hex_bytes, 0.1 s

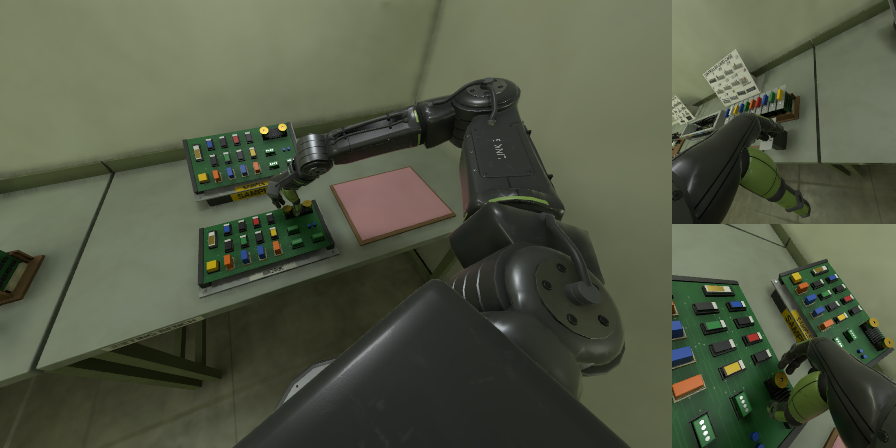R -133 453 430, 1 100 -1, -81 2 59, 46, tips 15 16 125, 24 77 126, 6 77 125, -10 40 66, -21 39 59. L -552 259 32, 1 100 0, 74 -1 -67, 96, tips 15 12 123, 21 -106 124, 4 -106 125, -13 -107 122, -28 -104 102. Base. Head -36 51. Camera 522, 0 77 63, 100 0 0

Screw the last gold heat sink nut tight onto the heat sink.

7F382E80580E7F776C92D80084B7F38007D67F48007D67F3800800800800800800800800800800800800000800800800800800800800800800800800800800800800800800800800800
